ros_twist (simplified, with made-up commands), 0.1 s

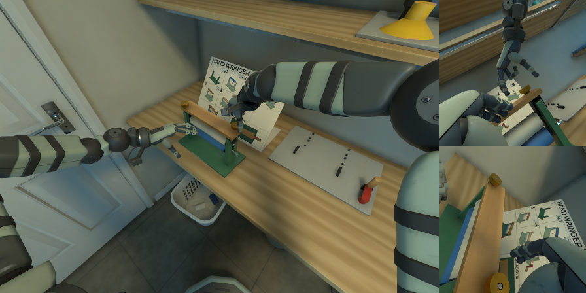R 595 -2 222, 0 0 -100, 93 38 0, 81, tips 13 -7 104, 20 86 105, 5 88 105, -8 34 56. L 522 154 175, 11 -66 -74, -56 57 -60, 81, tips 13 10 103, 18 -89 104, 3 -89 105, -11 -90 102. Base. Camera 134 9 605, 67 6 -74, 9 -100 0

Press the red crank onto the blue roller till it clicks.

right_twist: {linear: {x: -0.008, y: -0.142, z: 0.035}, angular: {x: -0.17, y: -0.08, z: 0.05}}
right_gripper: {position: 0.062}
right_thumb: {thumb_x: 0.001, thumb_y: 0.030, thumb_z: -0.003}
right_index: {index_x: 0.000, index_y: -0.036, index_z: -0.003}
right_middle: {middle_x: 0.000, middle_y: -0.040, middle_z: 0.000}
right_ring: {ring_x: 0.000, ring_y: 0.000, ring_z: 0.000}
left_twist: {linear: {x: 0.000, y: 0.000, z: 0.000}, angular: {x: 0.00, y: 0.00, z: 0.00}}
left_gripper: {position: 0.081}
left_thumb: {thumb_x: 0.000, thumb_y: 0.000, thumb_z: 0.000}
left_index: {index_x: 0.000, index_y: 0.000, index_z: 0.000}
left_middle: {middle_x: 0.000, middle_y: 0.000, middle_z: 0.000}
left_ring: {ring_x: 0.000, ring_y: 0.000, ring_z: 0.000}
cmd_vel: {linear: {x: 0.000, y: 0.000}, angular: {z: 0.00}}
